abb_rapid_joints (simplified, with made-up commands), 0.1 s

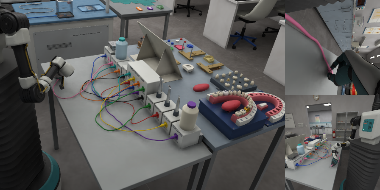R joints -18 16 117 61 -63 -117, 361 -161 13, 70 13 -70, -18 98 0, 1, tips 15 36 124, 16 58 125, 7 44 70, -10 40 61, -21 39 55. Torso joints 430. Base. Camera -1031 -1051 1022, 80 19 -57, 28 -95 9
MoveAbsJ [-17.8,16.2,116.9,60.7,-63.3,-117.3], v10, fine, tool0;
g_MoveTo 0.7;
Set_thumb [15.1,35.6,123.7];
Set_index [15.7,58.4,125.1];
Set_middle [6.6,44.2,69.6];
Set_ring [-9.9,40.2,61.4];
Set_little [-20.6,39.4,55.0];
Set_torso [429.9];
Set_base [0.0,0.0,0.0];

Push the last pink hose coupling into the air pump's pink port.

MoveAbsJ [-17.7,16.1,116.8,60.5,-63.4,-117.3], v20, fine, tool0;
g_MoveTo 0.0;
Set_thumb [17.9,57.4,115.0];
Set_index [20.5,35.8,114.7];
Set_middle [6.6,44.2,67.2];
Set_ring [-9.9,40.2,58.9];
Set_little [-20.4,39.1,54.3];
Set_base [0.1,-0.2,0.0];
